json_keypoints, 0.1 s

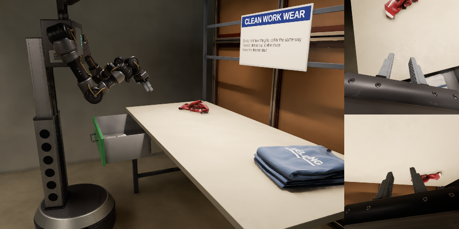R 561 -107 1061, 51 11 -85, -44 88 -15, 38. L 506 234 1069, 65 0 -76, -22 -96 -19, 34. Base. Camera 428 -1898 1340, 15 96 -24, 99 -16 -1
{"right": {"points": [500.0, -121.1, 1163.0, 574.2, -133.0, 1065.1, 548.7, -81.9, 1056.6]}, "left": {"points": [428.5, 233.5, 1160.7, 499.9, 207.7, 1063.9, 511.8, 259.8, 1074.1]}, "base": [0.0, 0.0, 0.000]}

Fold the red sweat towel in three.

{"right": {"points": [500.2, -120.8, 1162.7, 574.4, -132.6, 1064.8, 548.9, -81.6, 1056.3]}, "left": {"points": [428.8, 233.7, 1160.5, 500.2, 207.9, 1063.7, 512.1, 259.9, 1073.9]}, "base": [8.8, 0.1, 0.033]}
